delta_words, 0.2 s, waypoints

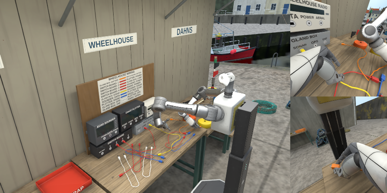R 539 1131 1859, 74 67 8, 11 0 -99, 3, tips 16 36 134, 18 61 135, 7 49 68, -11 46 60. L 214 1103 1790, 63 77 15, 23 0 -97, 16, tips 15 -28 134, 16 -74 135, 7 -47 80, -11 -43 71. Base. Camera 1168, -1 38 92, 100 3 0

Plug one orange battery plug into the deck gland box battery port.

R right 1 ccw 1 close 3t502518494i503483493m500500500r500500500 L right 40 up 2 away 10 cw 16 open 1t499500500i500500500m500500500r500500499 B501500499
